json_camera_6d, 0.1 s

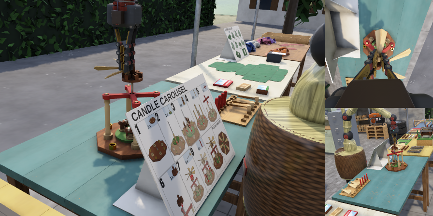R -118 -136 872, -4 92 38, -92 -18 34, 10. Base. Camera 500, 5 -93 -38
{"arm": {"position": [-0.118, -0.136, 0.872], "rotation": [-0.381, 0.341, -0.860, -0.924, -0.179, 0.338], "gripper": 0.010}, "base": [0.000, 0.000, 0.000]}

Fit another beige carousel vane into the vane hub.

{"arm": {"position": [-0.117, -0.135, 0.872], "rotation": [-0.381, 0.340, -0.860, -0.924, -0.178, 0.338], "gripper": 0.025}, "base": [0.000, 0.000, 0.000]}
